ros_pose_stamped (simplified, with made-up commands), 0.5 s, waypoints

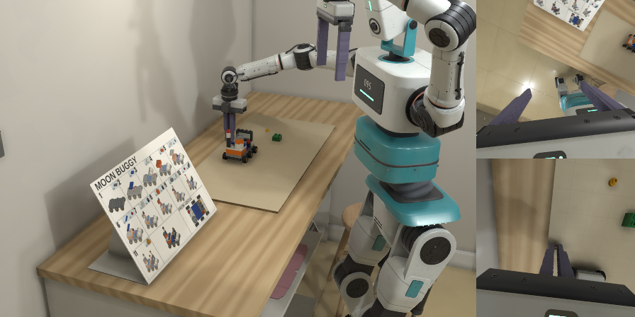R 445 -611 27, 0 0 -100, -83 56 0, 8. L 330 174 530, 0 0 -100, 0 -100 0, 128. Base. Camera 818 1492 923, -17 -89 -42, -98 19 0
right_pose: {position: {x: 0.4454, y: -0.6109, z: 0.0274}, orientation: {x: -0.466, y: 0.885, z: 0.000, w: 0.002}}
right_gripper: {position: 0.0084}
left_pose: {position: {x: 0.3296, y: 0.1740, z: 0.5298}, orientation: {x: 1.000, y: 0.000, z: 0.000, w: 0.000}}
left_gripper: {position: 0.1280}
base: {forward: 0.0000, left: 0.0000, turn_left: 0.000}

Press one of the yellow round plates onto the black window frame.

right_pose: {position: {x: 0.4212, y: -0.5827, z: 0.0847}, orientation: {x: -0.466, y: 0.885, z: 0.002, w: 0.000}}
right_gripper: {position: 0.0068}
left_pose: {position: {x: 0.3297, y: 0.1737, z: 0.5299}, orientation: {x: 1.000, y: 0.000, z: 0.000, w: 0.000}}
base: {forward: -0.0001, left: 0.0000, turn_left: 0.000}
